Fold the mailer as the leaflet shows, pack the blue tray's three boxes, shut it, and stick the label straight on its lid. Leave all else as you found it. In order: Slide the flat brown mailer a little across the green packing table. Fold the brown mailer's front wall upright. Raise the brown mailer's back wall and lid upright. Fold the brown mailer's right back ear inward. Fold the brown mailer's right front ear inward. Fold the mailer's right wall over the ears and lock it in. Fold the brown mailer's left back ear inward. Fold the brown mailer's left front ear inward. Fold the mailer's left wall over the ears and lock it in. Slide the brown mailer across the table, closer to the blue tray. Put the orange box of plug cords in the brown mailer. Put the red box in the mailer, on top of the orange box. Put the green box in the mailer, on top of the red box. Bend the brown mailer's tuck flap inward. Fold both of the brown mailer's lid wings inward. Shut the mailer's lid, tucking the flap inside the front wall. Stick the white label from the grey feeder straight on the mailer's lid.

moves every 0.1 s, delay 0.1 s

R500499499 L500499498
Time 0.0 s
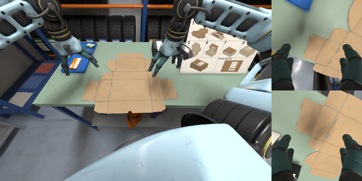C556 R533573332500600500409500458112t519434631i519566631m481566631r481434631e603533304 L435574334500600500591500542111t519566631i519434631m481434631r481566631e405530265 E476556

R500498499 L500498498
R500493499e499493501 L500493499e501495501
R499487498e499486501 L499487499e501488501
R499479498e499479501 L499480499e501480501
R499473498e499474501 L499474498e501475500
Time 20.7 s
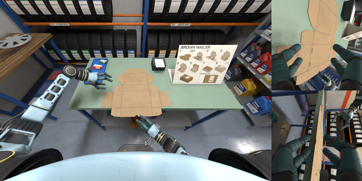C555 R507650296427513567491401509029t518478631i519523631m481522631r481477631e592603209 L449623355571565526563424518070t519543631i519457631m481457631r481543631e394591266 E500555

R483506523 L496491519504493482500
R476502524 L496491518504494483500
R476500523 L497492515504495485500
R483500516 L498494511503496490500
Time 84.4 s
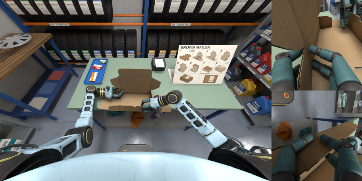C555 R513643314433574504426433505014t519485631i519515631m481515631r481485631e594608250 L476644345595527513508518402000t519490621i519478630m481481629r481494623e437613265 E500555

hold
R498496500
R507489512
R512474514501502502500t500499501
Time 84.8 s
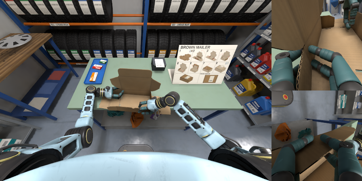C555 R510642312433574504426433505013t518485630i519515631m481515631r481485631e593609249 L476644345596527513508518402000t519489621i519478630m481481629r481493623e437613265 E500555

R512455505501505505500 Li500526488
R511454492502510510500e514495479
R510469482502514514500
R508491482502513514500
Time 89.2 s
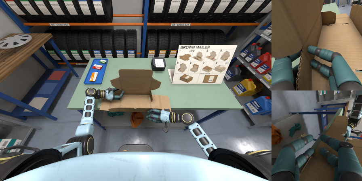C555 R523648304417550525452413515014t518485631i519515631m481515631r481485631e591608218 L476645344590535524517521404000t519488620i519477630m481481629r481492623e440616257 E500555

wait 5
R499500501
hold
Rm500501500
Rm500500501
Rm500500501
Rm500499500
hold
R506497497499497497500m500500499
R518492491498492492500 L500509497497501503500
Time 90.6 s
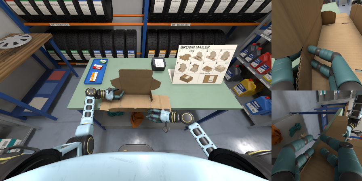C555 R523648304417550525452413515014t518485631i519515631m481515631r481485631e591608218 L476645344590536524517521404000t519488620i519477630m481481629r481492623e440616257 E500555

R530487487497487487500 L500510498497501504500
R540485489497483482500 L500510498498501504500
R542486494497482480500 L500510498498500504500
R539488501497483481500 L500510498498500504500
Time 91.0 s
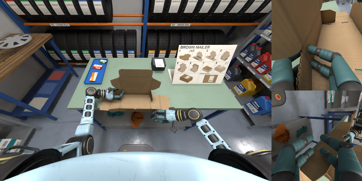C555 R533644300423562513438422509014t518485631i519515631m481515631r481485631e599603221 L476645344590538523516522404000t519488620i519477630m481481629r481492623e439616257 E500555

R528492509498487485500 L500510499497500504500
R514496518 Lt499497499
R503500525
R498503529 L500510498498501502500
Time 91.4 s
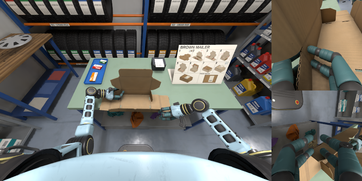C555 R542642303432574502426432501014t518485631i519515631m481515631r481485631e607599230 L476645344589540524516522404000t519488620i519477630m481481629r481493623e439616257 E500555

R494504531
R489504533500500499500
R487502528m500500501
R489501519
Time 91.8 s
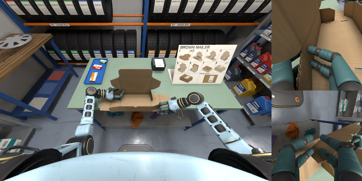C555 R540643312433574501426433501014t518485631i519515631m481511629r481485631e604602240 L476645344588540524516522404000t519488620i519476630m481481629r481493623e439616257 E500555

Rm500506503
R495501505500500500500m500510504
Rm500513505
Rm500515506
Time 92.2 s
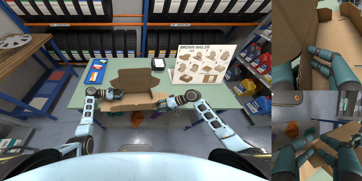C555 R539643315433574501426433501014t518485631i519515631m481506627r481485631e602603244 L476645345588540524516522404000t519488620i519476630m481480629r481493623e439616257 E500555

Rm500516506
R497502501t500505500i500495500m500508505r500504500
R499501493m500505504
R502502485501499500500t500502500i500498500m500506503r500502500e504498483
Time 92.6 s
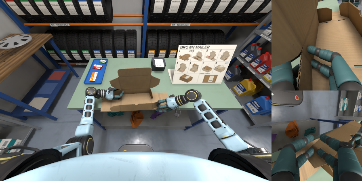C555 R539643315433574501426433501010t518487631i519513631m481507628r481487631e602603244 L476645345588540524516522404000t519488620i519476629m481480629r481493623e439616257 E500555

R508504482504497501500t500505498i500491497m500496499r500509497
R514507483507495502500t500511495i500484492m500486494r500516493 L500509498
R518510486509494503500t500512495i500482491m500483492r500518492
R519512490510493503500t500497502i500504502m500504502r500497502
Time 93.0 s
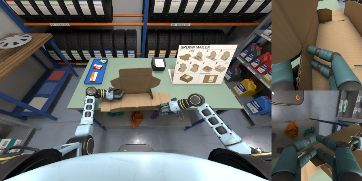C555 R542644310432573503427432495000t518494629i519505629m481505629r481493629e604602237 L476645344588540524516522404000t519488620i519476630m481481629r481493623e439616256 E500555

R513509494508495502500m500506502r500496502
Ri500505502
R502502500
Rm500501501
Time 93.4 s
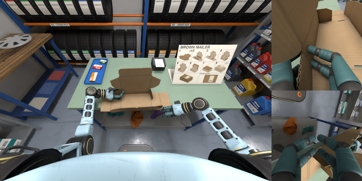C555 R546647308430571505429431485003t518490631i519509631m481510631r481490631e606600232 L476645344588540524516522404000t519488620i519476630m481481629r481493623e439616256 E500555

hold
hold
R498500507
R497500514
R497499519499500500500
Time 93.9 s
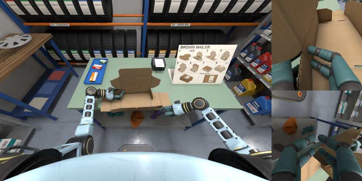C555 R546647309430571505429431485004t518490631i519510631m481510631r481490631e606600233 L476645344588540524516522404000t519488620i519476630m481481629r481493623e439616256 E500555

R497498521498500500500
R496497521496500499500
R494496521494500499500
R491495520493500499500
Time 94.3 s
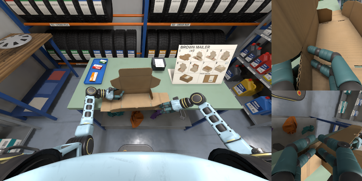C555 R545646315430571503429431487004t518490631i519510631m481510631r481490631e604602239 L476645344588540524516522404000t519488620i519476630m481481629r481493623e439616256 E500555

R488495519492500499500
R485495516493500499500
R485495514494500499500m500500499
R488496510
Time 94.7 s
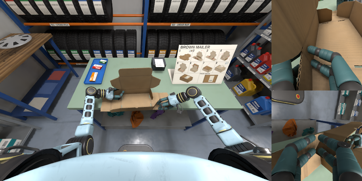C555 R542645320431572497428431493004t518490631i519510631m481510631r481490631e601604248 L476645344588540524516522404000t519488620i519476630m481481629r481493623e439616256 E500555

hold
hold
Rm500502501
hold
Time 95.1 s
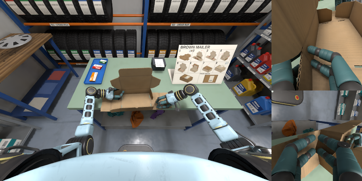C555 R540644322431572495428431494004t518490631i519510631m481508630r481490631e599604252 L476645344588540524516522404000t519488620i519476630m481481629r481493623e439616256 E500555

Rm500503502
R495500504500499499500t500495499i500505500m500509501r500495500
R490499510500498497500t500495500m500510501
R483498516500496497500m500509501
